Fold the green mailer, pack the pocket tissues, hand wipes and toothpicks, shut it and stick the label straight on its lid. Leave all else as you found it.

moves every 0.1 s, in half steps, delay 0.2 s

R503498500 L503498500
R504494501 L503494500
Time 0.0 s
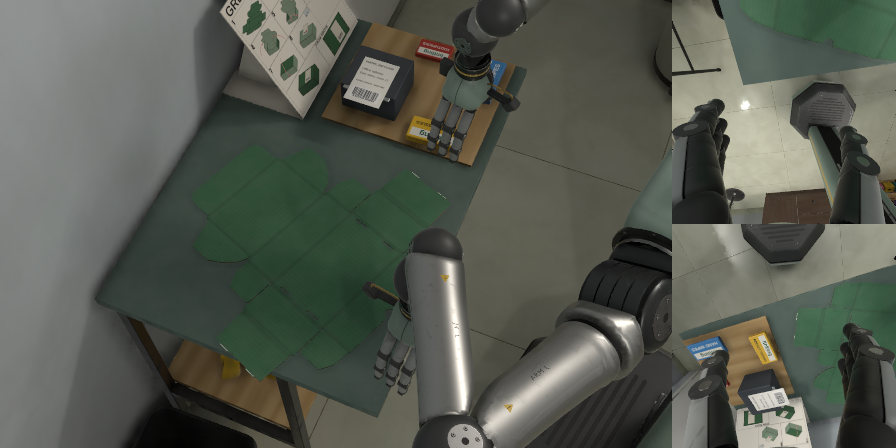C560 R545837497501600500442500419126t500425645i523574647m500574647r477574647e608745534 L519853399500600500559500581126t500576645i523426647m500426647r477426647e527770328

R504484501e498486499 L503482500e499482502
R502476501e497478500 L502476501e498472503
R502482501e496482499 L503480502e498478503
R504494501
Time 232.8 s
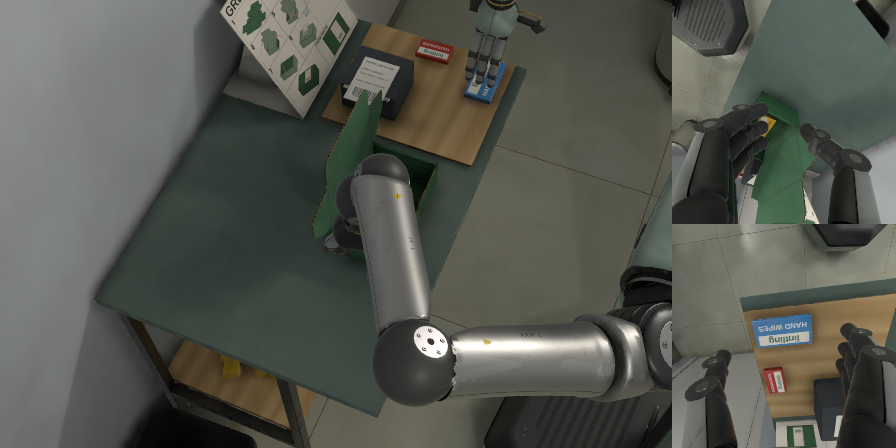C560 R564862560501600500457500410126t500427645i523571647m500571647r477571647e633765553 L498836437498598521401500489036t500528645i523474646m500474646r477474646e516752349

hold
R499522502500498500500
R496546505500494500500
R495558506500494500500e484538505
R495554506502494501500e484542505
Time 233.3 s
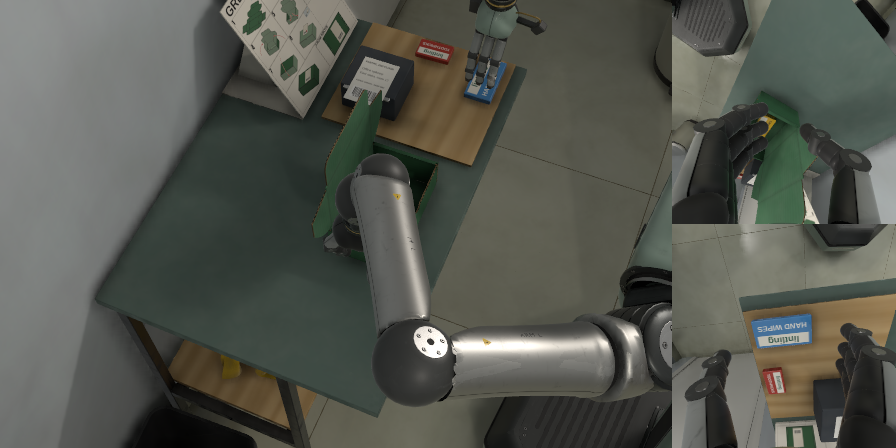C560 R563864560501600500458500409126t500427645i523571647m500571647r477571647e633766553 L498836436498598521401500489036t500528645i523474646m500474646r477474646e516752349

R499550504
R501544498
R502542497
R501540498e489536502
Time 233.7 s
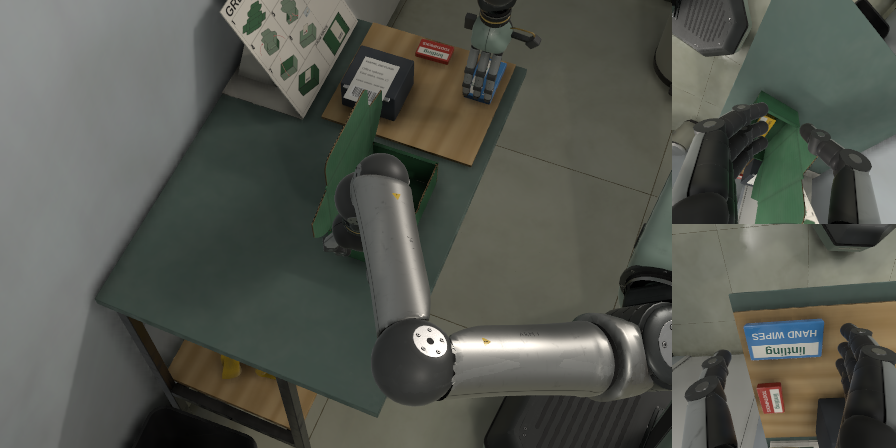C560 R562877561501600500462500408126t500427645i523571647m500571647r477571647e630774554 L498836437498598521401500489036t500528645i523474646m500474646r477474646e516752349

R501524498e498530503
R503508500e499516502
Rt500501500i500499500m500499500r500499500e496502499
Rt500505500i500495500m500496500r500495500
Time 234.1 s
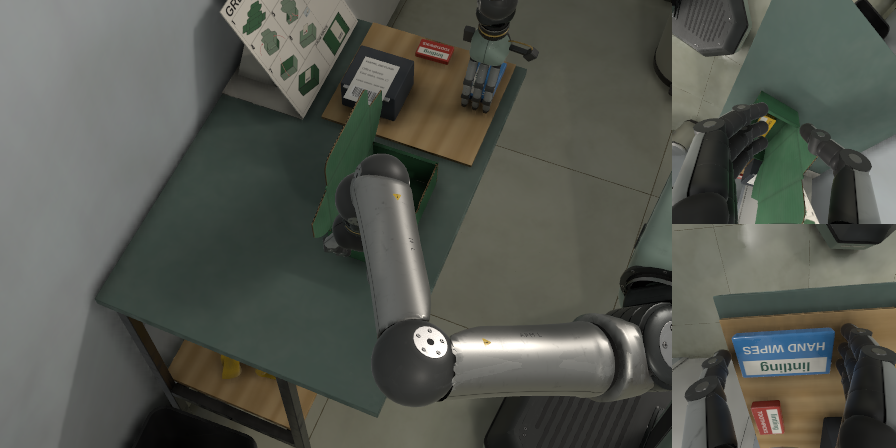C560 R562885561500600500461500408126t500427645i523571647m500571647r477571647e629780555 L498836437498598521401500489036t500528645i523474646m500474646r477474646e516752349

Rt500508500i500491500m500492500r500492500
Rt500511500i500489500m500489500r500489500
Rt500510500i500488500m500488500r500488500
Rt500508499i500487500m500489500r500488500
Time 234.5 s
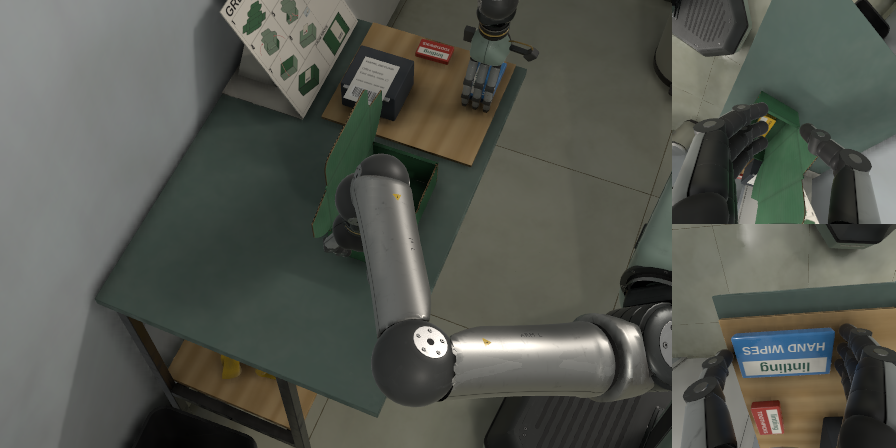C560 R562885561500600500462500408120t500431645i523568646m500568647r477568647e629780555 L498836436498598521401500489036t500528645i523474646m500474646r477474646e516752349

Rt500496500i500497501m500501500r500497501
Rt500503502i500498501m500498501r500499501
Rt500510504i500496502m500495502r500497502
Rt500516504i500492502m500492502r500493502
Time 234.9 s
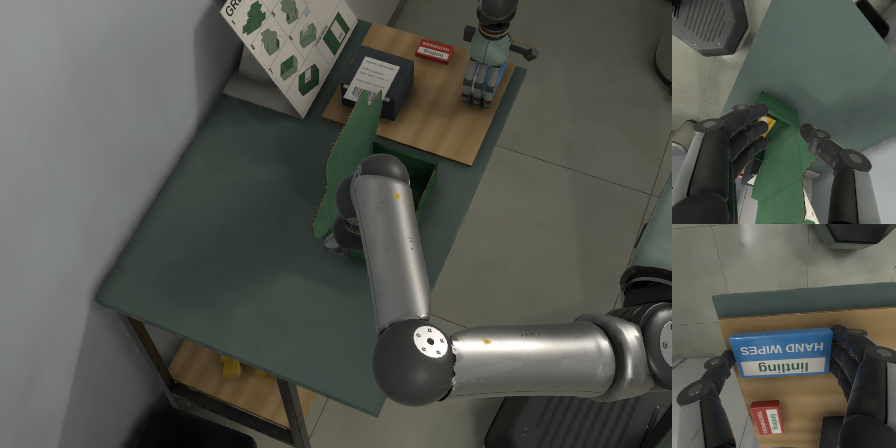C560 R562885561500600499462499408108t500435644i523559646m500560646r477560646e629780555 L498836437498598521401500489036t500528645i523474646m500474646r477474646e516752349

Rr500492501
Rt500515501i500489501m500489501r500489501
hold
Ri500489501
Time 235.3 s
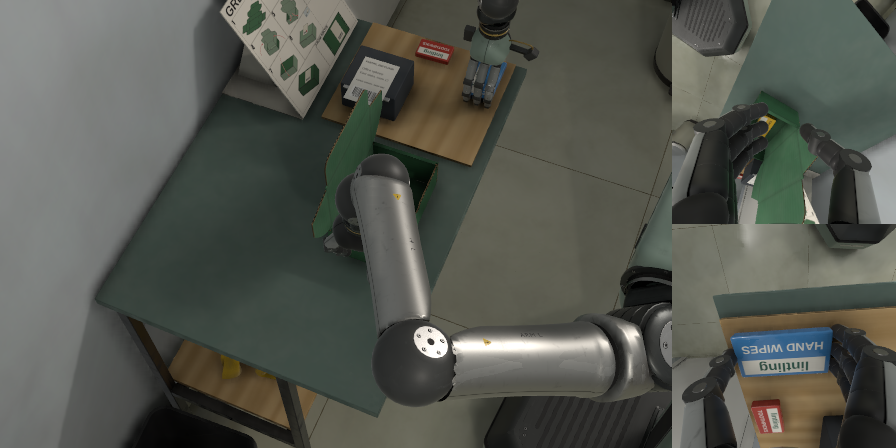C560 R562885561500600500462500408106t500436646i523559647m500560647r477559647e629780555 L498836436498598521401500489036t500528645i523474646m500474646r477474646e516752349

hold
R503496500
R503460500
R500420497
R497404483500500500500
R497414468
